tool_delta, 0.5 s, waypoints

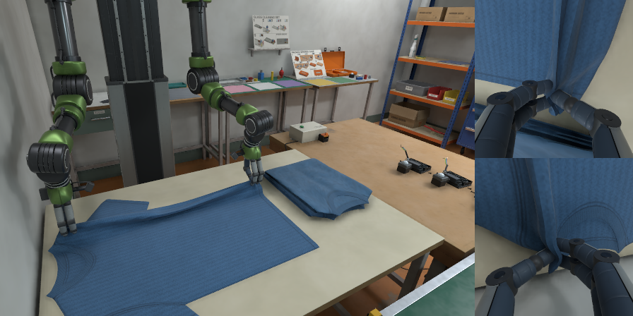R -464 562 662, 9 98 -20, 49 -22 -85, 0, tips 0 -6 141, 12 8 144, -12 8 144. L 71 562 949, 11 97 -19, -47 22 86, 0, tips 0 5 141, 12 -9 144, -12 -9 144. Base. Camera 623, 1 44 90, 100 -2 0

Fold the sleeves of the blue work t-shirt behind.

R498546465484500499500t500521487i500482491m500483491 L499454465515500500500t500480488i500519491m500518491
